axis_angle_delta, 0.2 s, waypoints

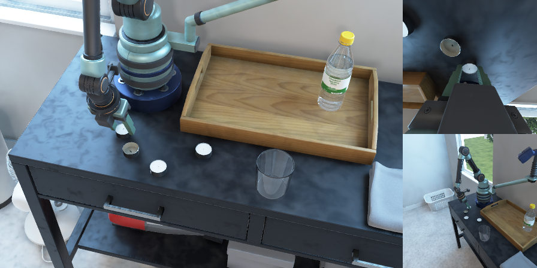R 170 -9 784, -37 2 -93, -5 -100 0, 37. Camera 946 378 1673, -66 -16 -73, -25 97 1

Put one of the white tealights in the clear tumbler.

position: 0.0 0.0 1.0; rotation: -0.90 0.40 -0.20 0.3; gripper: 3.1
